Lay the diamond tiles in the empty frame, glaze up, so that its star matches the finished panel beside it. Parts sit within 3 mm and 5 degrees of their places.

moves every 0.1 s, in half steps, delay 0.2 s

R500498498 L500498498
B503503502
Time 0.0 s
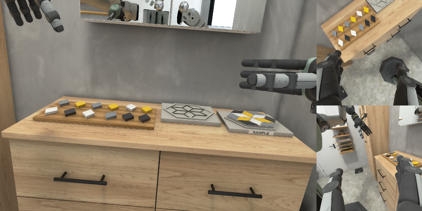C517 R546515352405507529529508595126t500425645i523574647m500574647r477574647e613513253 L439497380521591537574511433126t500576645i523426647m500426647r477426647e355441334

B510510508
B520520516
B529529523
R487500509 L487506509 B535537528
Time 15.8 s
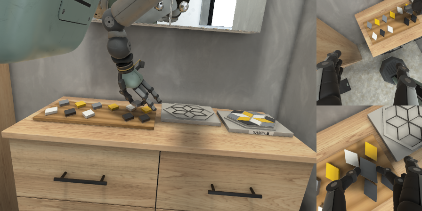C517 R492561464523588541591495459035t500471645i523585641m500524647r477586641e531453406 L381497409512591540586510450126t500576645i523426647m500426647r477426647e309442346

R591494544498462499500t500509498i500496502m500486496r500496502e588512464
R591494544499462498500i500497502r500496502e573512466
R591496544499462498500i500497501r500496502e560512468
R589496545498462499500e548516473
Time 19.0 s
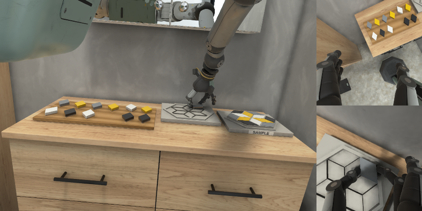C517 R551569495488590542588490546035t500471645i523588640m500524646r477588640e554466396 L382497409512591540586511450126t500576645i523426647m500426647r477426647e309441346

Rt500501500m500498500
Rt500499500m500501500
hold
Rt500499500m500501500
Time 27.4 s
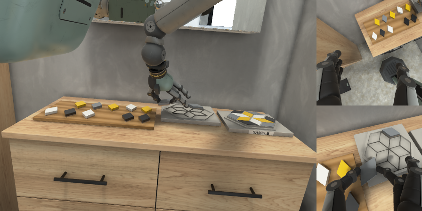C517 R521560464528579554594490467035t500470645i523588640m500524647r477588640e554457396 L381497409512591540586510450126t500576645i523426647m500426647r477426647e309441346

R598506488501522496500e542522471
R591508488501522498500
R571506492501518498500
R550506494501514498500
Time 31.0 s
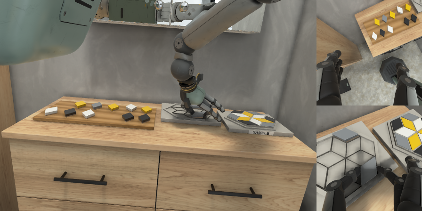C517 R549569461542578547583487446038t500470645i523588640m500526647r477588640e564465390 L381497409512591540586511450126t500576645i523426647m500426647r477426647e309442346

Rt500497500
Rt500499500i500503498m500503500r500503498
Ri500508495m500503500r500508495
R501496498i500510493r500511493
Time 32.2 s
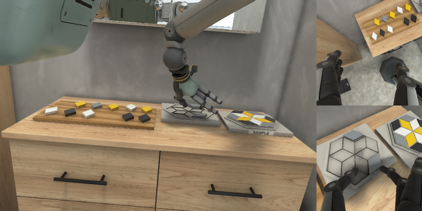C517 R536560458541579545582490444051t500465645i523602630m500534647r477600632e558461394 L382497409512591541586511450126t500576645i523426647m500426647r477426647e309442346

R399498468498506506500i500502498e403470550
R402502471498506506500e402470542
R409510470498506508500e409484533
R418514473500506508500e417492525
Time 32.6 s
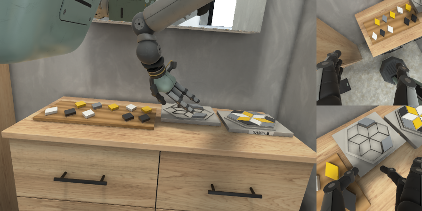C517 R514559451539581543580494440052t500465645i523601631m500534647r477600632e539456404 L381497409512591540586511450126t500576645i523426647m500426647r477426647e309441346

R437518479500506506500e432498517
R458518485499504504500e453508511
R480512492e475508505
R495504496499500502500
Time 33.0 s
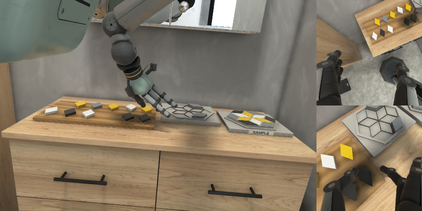C517 R497563446537583541577497437052t500465645i523601631m500534647r477600632e524455408 L381497409512591540586510450126t500576645i523426647m500426647r477426647e309441347

hold
hold
hold
hold
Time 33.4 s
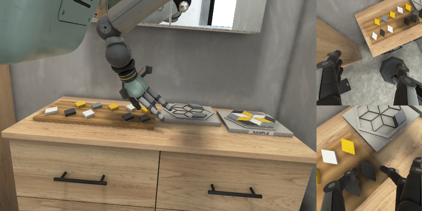C517 R496564446537584541577497436052t500465645i523601631m500534647r477600632e523455408 L381497409512591541586511450126t500576645i523426647m500426647r477426647e309441347

R499512498500498500500
R498526499499496502500
R500530500
R502528499t500502500i500502498m500498500r500503497
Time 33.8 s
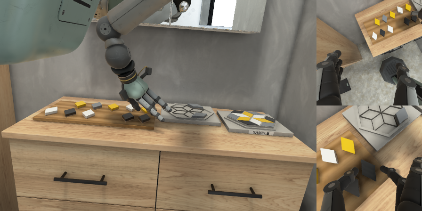C517 R495567446536584541578497438052t500465645i523601631m500534647r477600632e523457408 L381497409512591541586510450126t500576645i523426647m500426647r477426647e309441346

R501522496500498500500i500501499m500496499
R501512498t500506499i500499500m500491498r500501499
Rt500501500i500502498m500499500r500503497
Rt500504500i500502498m500495500r500502498
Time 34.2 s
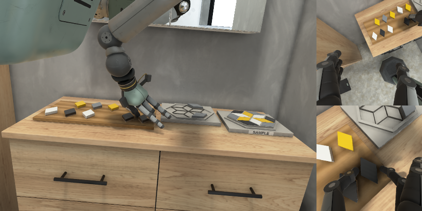C517 R495571446535584542579498439046t500467645i523600632m500530646r477599632e522460408 L381497409512591541586511450126t500576645i523426647m500426647r477426647e309441346

Rt500500501i500503498m500503501
Rt500503500i500504496m500497500r500504497
Rt500506500m500495500
Rt500509500m500491500
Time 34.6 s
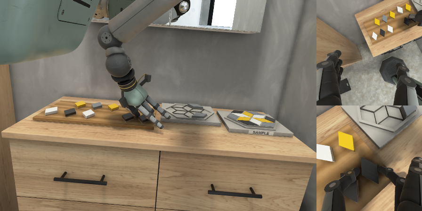C517 R495571446535584542579498439043t500468645i523600632m500529646r477599633e523460408 L381497409512591541586510450126t500576645i523426647m500426647r477426647e309441347

Rt500512500m500495500
Rt500508500m500499500
Rt500502499i500499501m500495498r500499501
Rt500504498i500496503m500488496r500496504
Rt500507497i500494505m500484495r500494505
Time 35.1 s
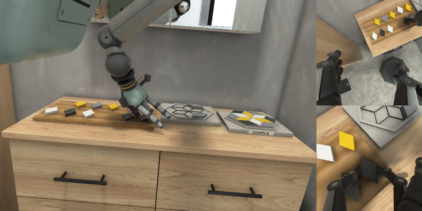C517 R494571447534584542579499439037t500472646i523603629m500526647r477602629e523460408 L381497409512591541586510450126t500576645i523426647m500426647r477426647e309441347

R506496495i500494505m500487496r500493506
R504478495t500509498i500494505m500488497r500492506
R515462505t500508498i500494505m500490497r500494504
R539460516498498499500t500505499i500493505m500494499
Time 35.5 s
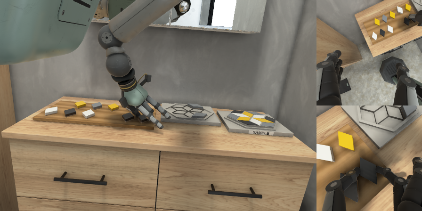C517 R495571446535584542579498439035t500470645i523597634m500523646r477595636e523459408 L381497409512591540586511450126t500576645i523426647m500426647r477426647e310441347

R565466528i500493504m500495499
R587472539496498501500t500506499i500493504m500493498r500497502
R599478544494496500500t500505499i500494504m500494498r500497502e586492470
R603482548496494501500t500504500i500497502m500494499r500498501e585504467
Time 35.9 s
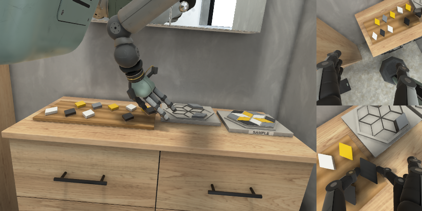C517 R505563451535585541580497439036t500470645i523589639m500524646r477590639e535453405 L381497409512591541586510450126t500576645i523426647m500426647r477426647e309441346

R603486548496496501500t500504499i500499500e580516463
R601490547496496499500i500501499e565514465
R601494547496496499500t500505499m500493498r500499500e553520470
R598496548498494499500t500506499i500500501m500491497r500498501e543520475
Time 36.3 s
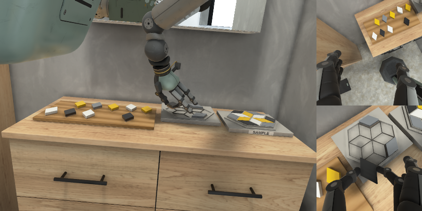C517 R527560462533586538581494442036t500470645i523585641m500524647r477587641e553454397 L381497409512591540586511450126t500576645i523426647m500426647r477426647e309441346

R599502545496494499500t500505499i500499501m500492498r500498501e529514480
R592506542496496501500t500506499i500498501m500491498r500498501
R575508535498496501500i500497501m500490497r500496502
R557508526498496499500t500508498i500496502m500489496r500495503
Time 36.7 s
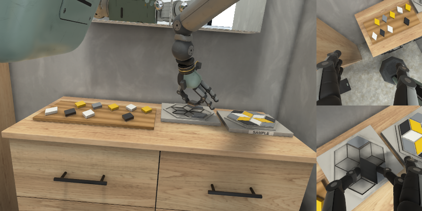C517 R549560472532587536583492445035t500470645i523586642m500524647r477586641e560458392 L382497409512591541586511450126t500576645i523426647m500426647r477426647e309441346

R535512515i500495502m500487496r500495503
R513516504t500506499i500496502m500492498r500496502
R501512498t500504499i500501500m500495499r500501499
R499504498i500504498r500504498
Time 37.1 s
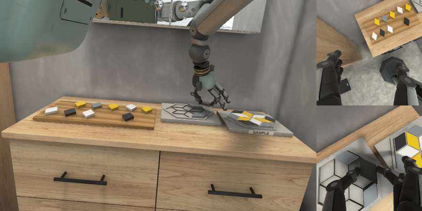C517 R560563478531588535584491447035t500471645i523581644m500523646r477581644e560460393 L382497409512591541586511450126t500576645i523426647m500426647r477426647e309441346

Ri500506497r500506497
Ri500505497r500506497
hold
R499500498
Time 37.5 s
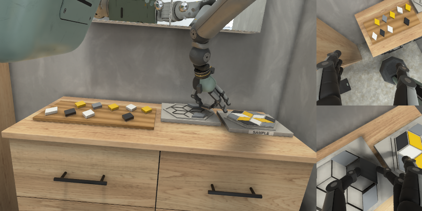C517 R560565478532588535584491447036t500470645i523584642m500524647r477584642e560461393 L382497409512591541586511450126t500576645i523426647m500426647r477426647e309441346

R499504498501500498500
R499510496
R498514493
R499514496
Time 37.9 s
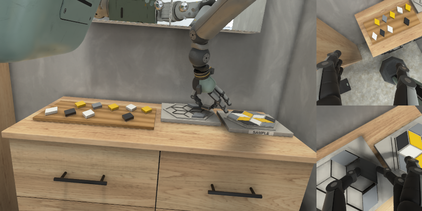C517 R560566477532588535584490447036t500470645i523587640m500524647r477587641e559462393 L381497409512591541586511450126t500576645i523426647m500426647r477426647e309441346

R501512498
R500508500e498516501
R499502504e495520503
R501498504e495514503
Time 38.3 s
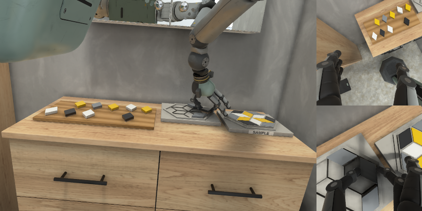C517 R560569477532588535584490447036t500470645i523587640m500524647r477587641e559464393 L382497409512591540586511450126t500576645i523426647m500426647r477426647e309441346

R499498502502500501500
R500498500
hold
hold
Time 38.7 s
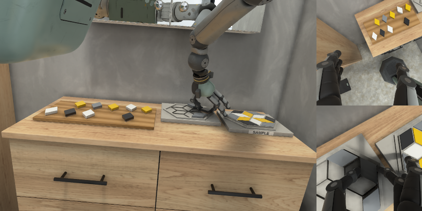C517 R560569478532588536584490447036t500471645i523587640m500524647r477587641e559466393 L382497409512591541586511450126t500576645i523426647m500426647r477426647e309441346

Rt500502500i500501500m500496499
Rt500499500i500499500m500499500
Ri500499500m500501500
Rt500499500i500499500
Rt500499500m500501500
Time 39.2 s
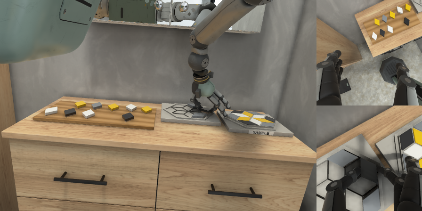C517 R560569478532588536584491447037t500470645i523587641m500525647r477587641e559465393 L382497409512591541586511450126t500576645i523426647m500426647r477426647e309441346

Rt500498500i500501500m500501500
Rt500497500m500503500
Rt500498500
Rt500499500i500502499r500502499
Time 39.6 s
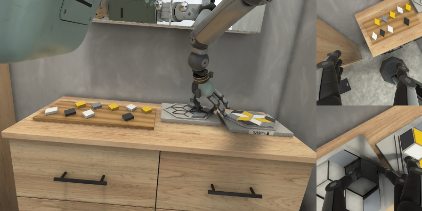C517 R560569479532588536584491447041t500469645i523587640m500527647r477587641e559465393 L381497409512591540586511450126t500576645i523426647m500426647r477426647e309441346

Ri500508495m500502500r500509494
R501490496i500511492r500512492
R501476496i500511492r500511492
R487468496t500497500i500508493m500503499r500508494
R464468495t500496500i500505496m500504499
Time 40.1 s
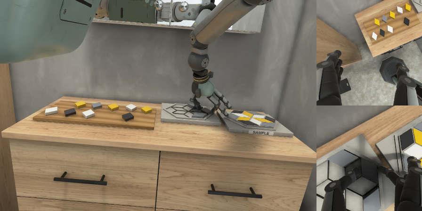C517 R560568478532588536584491447044t500468645i523595635m500530647r477596635e560464393 L381497409512591540586511450126t500576645i523426647m500426647r477426647e309441346

R437470494502502501500i500503497m500503500r500503497
R416474489m500502500
R405480488502500501500i500501499
R403486490503500503500r500504497
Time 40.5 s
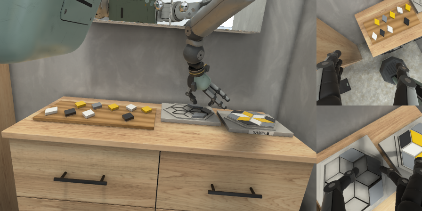C517 R550561477532587536584491446050t500465645i523601630m500533646r477600631e557461395 L382497409512591541586511450126t500576645i523426647m500426647r477426647e309441346

R403490490
R403494488501500502500r500503497
R402498487r500501499
R401502489502500501500
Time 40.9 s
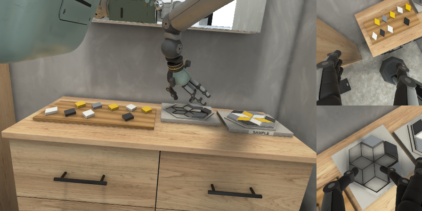C517 R528559476531587538584494446051t500464645i523602629m500534646r477602629e548461400 L381497409512591540586511450126t500576645i523426647m500426647r477426647e309441346

R405506490504500501500e437508529
R416512489503500503500e441510522
R430516491
R448518493502500501500
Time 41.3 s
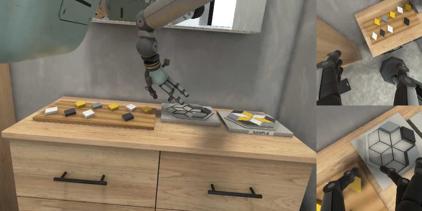C517 R507560474530587540584496446051t500464645i523602629m500534646r477603629e535463405 L381497409512591540586511450126t500576645i523426647m500426647r477426647e309442346

R468512495
R489506497
R501500498
hold
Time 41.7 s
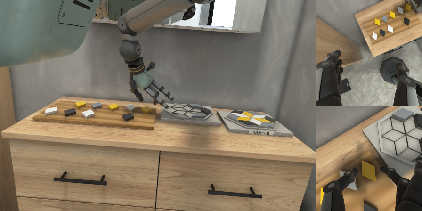C517 R496563473530586541584497446051t500464645i523602629m500534646r477603629e529465407 L381497409512591541586510450126t500576645i523426647m500426647r477426647e310442346

hold
hold
hold
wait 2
R503514497499498502500
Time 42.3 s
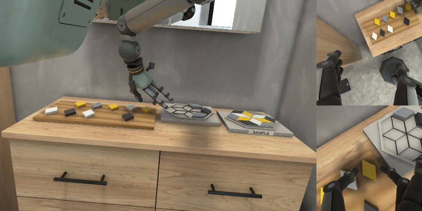C517 R496563473529586541584497446051t500464645i523602629m500534646r477603629e529465407 L381497409512591540586510450126t500576645i523426647m500426647r477426647e309442346

R502528494
R504532495
R501530496501498502500t500502500m500498500
R501522496
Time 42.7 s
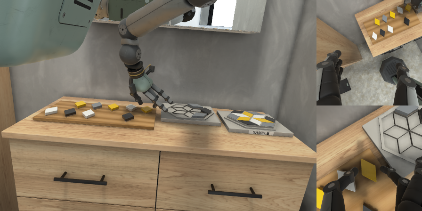C517 R497568472528587541585497447051t500464645i523602629m500534646r477603629e529468407 L381497409512591540586511450126t500576645i523426647m500426647r477426647e309442346

R501512498t500505500i500497503m500492499r500497503
Rt500502500i500501500m500498500r500499500
R503504497t500503500i500500501m500496500r500499501
Rt500501501i500501499m500502501r500501499
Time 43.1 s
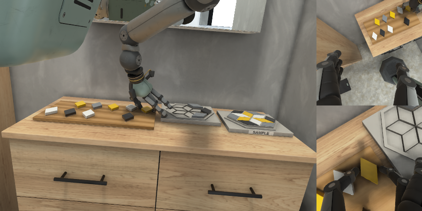C517 R496571472527587542585499448045t500467645i523602630m500530646r477602630e529470407 L381497409512591541586511450126t500576645i523426647m500426647r477426647e309442346

Rt500503500m500497500r500502498
Rt500506500m500494500
Rt500510500m500490500
Rt500512500m500495500
Rt500506500m500499500
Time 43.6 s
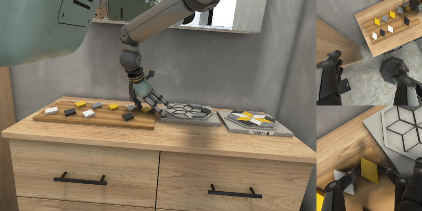C517 R496571472527587542585499448040t500468645i523603629m500526646r477600632e530470407 L381497409512591541586510450126t500576645i523426647m500426647r477426647e310442346

Rt500502499i500499501m500494498r500502498
Rt500504498i500494505m500488496r500499500
Rt500507497m500484495r500496503
R506496495i500494505m500487496r500494504
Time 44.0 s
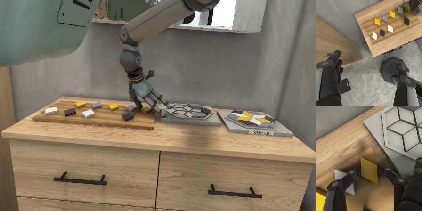C517 R496571472527587542585499448036t500471645i523602629m500525647r477599632e530470407 L381497409512591541586510450126t500576645i523426647m500426647r477426647e310442347

R504478495t500510498i500494505r500494504
R509464498499496498500i500494505r500496503
R526462497497486497500t500507499i500493505m500492498r500499501
R545468497497476497500t500504499i500495503m500495499r500503498
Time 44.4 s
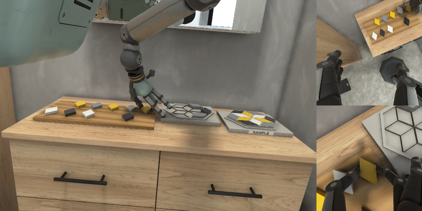C517 R497569472527587541585498448035t500470645i523595635m500523646r477589640e531467406 L381497410512591540586510450126t500576645i523426647m500426647r477426647e310442346

R561472498495468496500t500505499i500499500m500494499r500504497
R572478497495464494500t500504499i500499501m500494499r500504497
R574482497495462494500t500505499i500497502m500493498
R571486498495462494500t500506499m500491498
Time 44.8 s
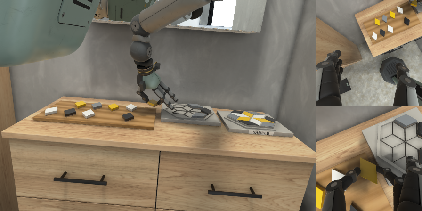C517 R507562472522588543594494466036t500470645i523590639m500524647r477589640e546461401 L381497409512591541586510450126t500576645i523426647m500426647r477426647e309442346

R574488497496462493500t500507499i500499500m500489497r500502498
R574490497496462493500t500508498i500498501m500488496r500501499e555482464
R574494497496462493500t500509498i500497502m500487496e549482462
R573496499498462493500i500495503r500502499
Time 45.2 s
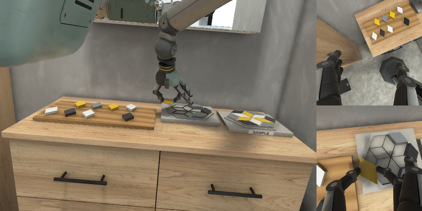C517 R523560472513588545599488495035t500471645i523587641m500523647r477588641e560456392 L381497409512591540586510450126t500576645i523426647m500426647r477426647e309441346

R576500498498462493500
R571502499500462492500i500498501
R565506499500462492500
R555508498500466492500i500499500e512492487
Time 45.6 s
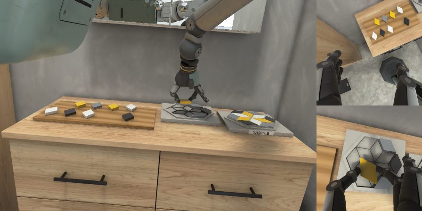C517 R539560472505589546596482523035t500471645i523583643m500523646r477588641e570455383 L382497409512591540586511450126t500576645i523426647m500426647r477426647e309441346

R540510498500472494500e493470504
R523510499501482496500t500508498i500498501m500489497e483472514
R509512498501494498500t500505499i500498501m500493498e485492514
R501512496t500504499i500501499m500494498r500503498
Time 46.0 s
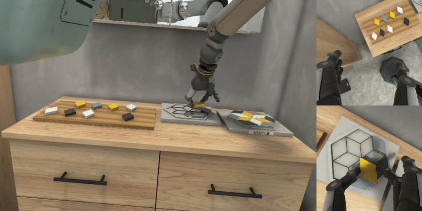C517 R550562472498589546586478545035t500471645i523582644m500523646r477589640e571451382 L382497409512591541586511450126t500576645i523426647m500426647r477426647e309441346

Ri500504498r500504497
R501500496i500506497r500504497
Ri500505497
hold
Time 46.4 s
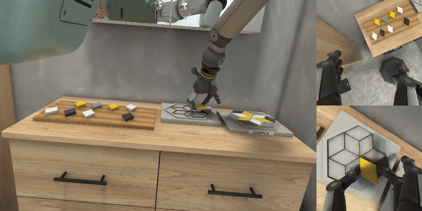C517 R550564472498589546586477546036t500470645i523583643m500524646r477591639e570451383 L382497409512591540586511450126t500576645i523426647m500426647r477426647e309441346

Ri500502498r500504497
hold
R498498499
hold
R499498498
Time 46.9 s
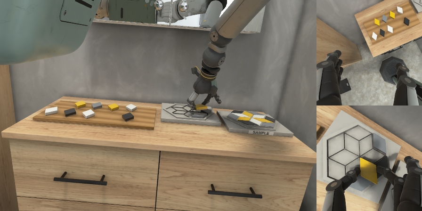C517 R550564472498589546586477546036t500470645i523587640m500524646r477591638e570451383 L382497409512591541586511450126t500576645i523426647m500426647r477426647e309441346

hold
hold
R500500500502498501500
R502504501502496501500
R504510499e494504507
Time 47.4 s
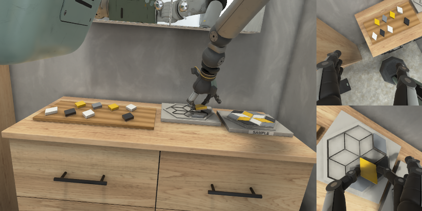C517 R550564472498588547586477546036t500470645i523587640m500524646r477592638e570451383 L382497409512591540586511450126t500576645i523426647m500426647r477426647e309441346

R502514499e491502508
R501514496e491506510
R499510498
R496504501
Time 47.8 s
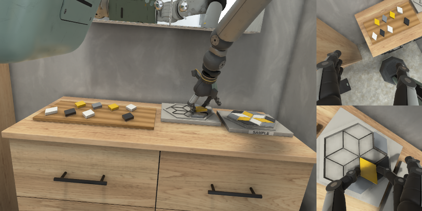C517 R551568472497588547585477547036t500470645i523587640m500524646r477592638e569452384 L382497409512591540586511450126t500576645i523426647m500426647r477426647e309441346

R493500502
R494498500
hold
hold
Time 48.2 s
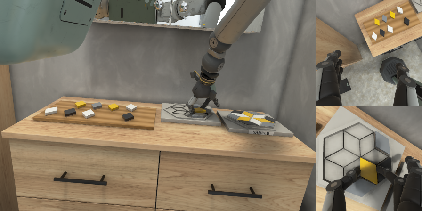C517 R550568473498588547585477547036t500471645i523587640m500524646r477592638e568453385 L382497409512591541586511450126t500576645i523426647m500426647r477426647e309441346

Rt500503499m500495499r500502498
Rt500501500m500498500r500501499
Rt500499500m500501500r500501500
hold
Rt500499500m500501500
Rt500498500r500501499
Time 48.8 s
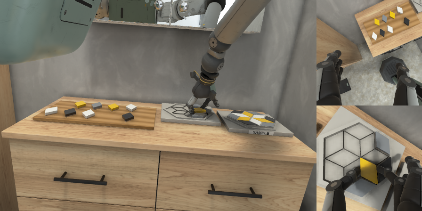C517 R550568473497588547585477547038t500470645i523587640m500526647r477590639e568453385 L382497409512591541586511450126t500576645i523426647m500426647r477426647e309441346

Rt500497500i500503498m500504500r500502499
R501498498i500508495r500506495
Ri500508495m500504500r500507495
Ri500507496
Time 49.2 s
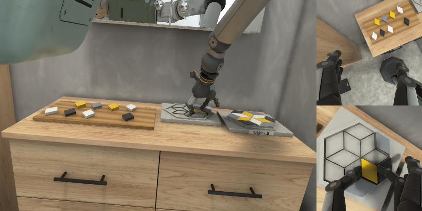C517 R550568473497588547585477547041t500469645i523589639m500527647r477593637e568453385 L382497409512591540586511450126t500576645i523426647m500426647r477426647e309441346

R501496498
R501484498
R496470499500502500500t500498500i500501499m500502500r500501499
R471466498501510502500t500497500i500503497m500504500r500502498e503496497
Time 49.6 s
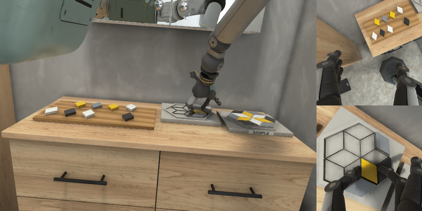C517 R550568473497588547585477547045t500467645i523597634m500530647r477599633e568452385 L382497409512591540586511450126t500576645i523426647m500426647r477426647e309441346

R444468500500518506500i500504496r500503497e499512504
R418474501500528508500i500504496e482512520
R399478503500536508500i500503497r500502498e459508538
R390484505500536508500e441504551
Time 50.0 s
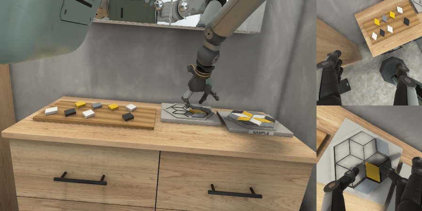C517 R542561473499588547590480538050t500465645i523600631m500533647r477601631e568452385 L382497409512591541586511450126t500576645i523426647m500426647r477426647e309441346

R388490504502536509500r500501499
R391492503502538509500i500501500
R391496501502538509500
R395500502504538507500
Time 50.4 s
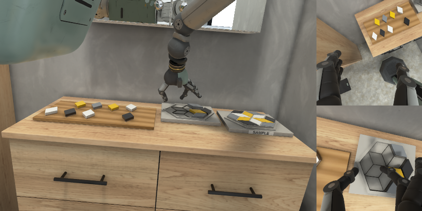C517 R518559475507588547598486512051t500465645i523602629m500534647r477602629e554454396 L381497409512591540586511450126t500576645i523426647m500426647r477426647e309441347

R395506502504538507500
R399512501506538508500
R410514502506536508500
R429516502505530506500
